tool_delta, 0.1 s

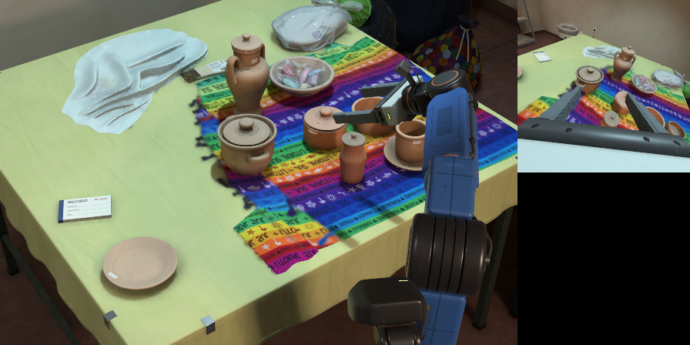R 205 1056 1576, -66 47 59, 62 -10 78, 102. Camera 1326, -1 62 78, 100 1 0

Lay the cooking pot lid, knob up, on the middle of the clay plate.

R517484548498492504491
